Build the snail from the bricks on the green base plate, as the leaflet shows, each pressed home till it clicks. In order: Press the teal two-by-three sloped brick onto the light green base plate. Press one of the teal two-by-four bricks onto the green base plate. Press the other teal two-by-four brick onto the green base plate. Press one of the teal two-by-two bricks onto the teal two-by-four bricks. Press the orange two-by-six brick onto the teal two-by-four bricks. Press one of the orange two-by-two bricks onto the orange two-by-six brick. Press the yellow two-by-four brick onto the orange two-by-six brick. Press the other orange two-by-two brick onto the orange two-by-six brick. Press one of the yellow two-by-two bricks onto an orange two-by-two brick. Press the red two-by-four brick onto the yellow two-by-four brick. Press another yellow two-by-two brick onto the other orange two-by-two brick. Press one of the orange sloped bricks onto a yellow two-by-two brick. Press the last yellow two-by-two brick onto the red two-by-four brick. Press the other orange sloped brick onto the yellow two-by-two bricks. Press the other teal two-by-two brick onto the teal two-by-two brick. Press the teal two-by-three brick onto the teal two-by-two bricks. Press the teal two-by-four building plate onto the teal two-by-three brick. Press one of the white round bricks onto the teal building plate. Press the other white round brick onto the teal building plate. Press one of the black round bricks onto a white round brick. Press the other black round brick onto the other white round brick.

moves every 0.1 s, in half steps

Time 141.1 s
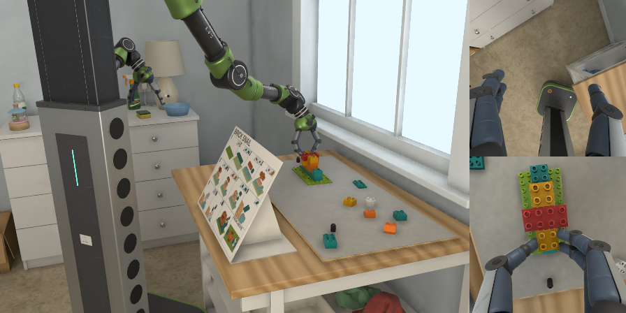C518 R568636683500595469402495483025t500479644i512521646m488522646e495551639 L403588738500598521596506473126t500575645i512426647m488426647e361568657

Rt500526488i500479492m500479492
Rt500527488i500477492m500477492
Rt500529486i500476491m500476491
R494514495t500515495i500487497m500487497
R497502497t500499500i500499500m500499500
R499496497t500498500i500501500m500501500
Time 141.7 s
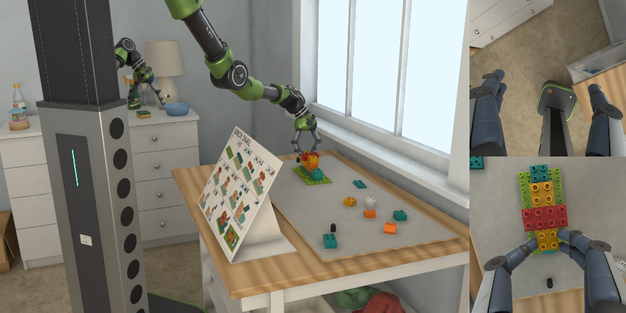C518 R568636683499595469402494483028t500478644i512522646m488523646e495551639 L403588739500598521596506473126t500575645i512426647m488426647e361568657

R501494498t500498500i500503500m500503500
R499478497t500498500i500503500m500503500
R499454497t500498500
R500438491502502501500t500496501i500504500m500503500
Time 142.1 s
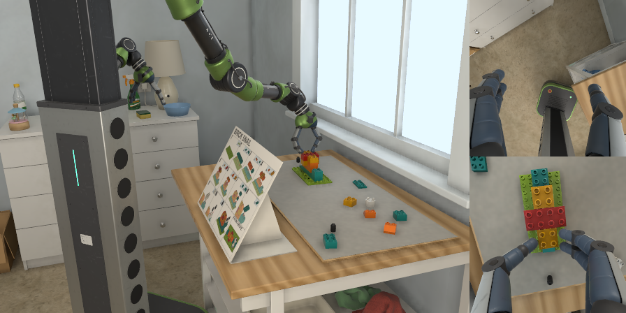C518 R569632683499595469402494483033t500475644i512526646m488526646e494552638 L403588739500598521596506473126t500575645i512426647m488426647e361568657

R506440478504506502500t500495501m500503500
R517454448508512502500t500495501i500503500m500503500
R535468413514522504500
R550484380518532504500t500498501
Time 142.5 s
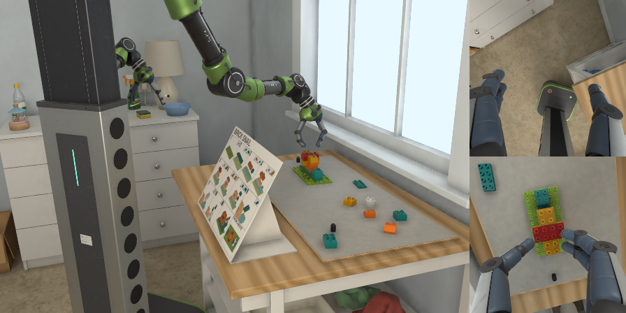C518 R572625674495597474401493491042t500470645i512529646m488529646e492556632 L403588739500598521596506473126t500575645i512426647m488426647e361568657

R558498359523536504500i500501501
R559514351523538502500
R560526349524538500500i500501500
R557534357525538498500
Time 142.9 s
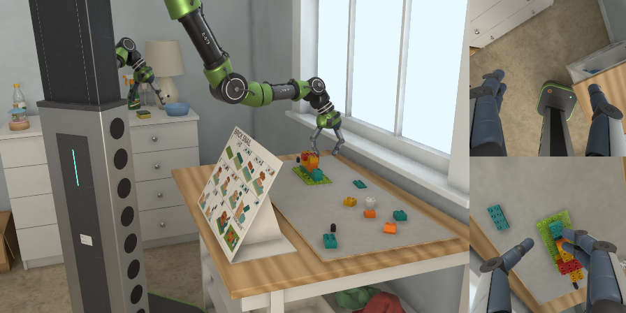C518 R583627650490599490401491512043t500469646i512530647m488529646e494558620 L403588738500598521596506473126t500575645i512426647m488426647e361568657

R551538369523536497500
R541532391519528498500
R529524421512520497500
R518512451506512496500
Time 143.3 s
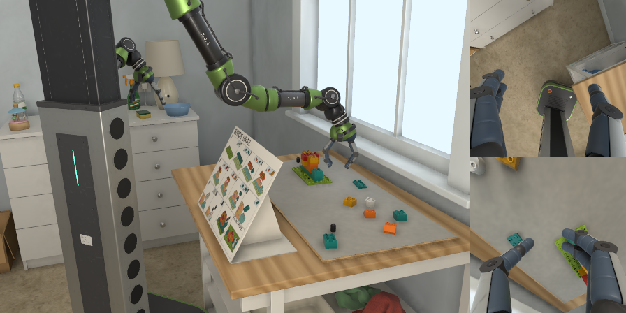C518 R589632634490599501404490526043t500469646i512530646m488529646e497558613 L403588739500598521596506473126t500575645i512426647m488426647e361568657

R507506475
hold
R499498497500502500500
hold
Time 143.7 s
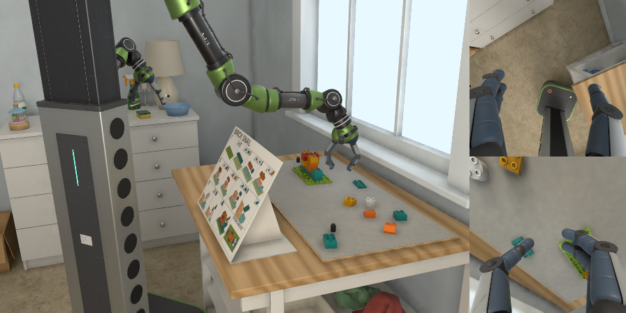C518 R591633631491600503405490529043t500469646i512530646m488529646e497558612 L403588739500598521596506473126t500575645i512426647m488426647e361568657

hold
B499499501
B494495505
B484487513
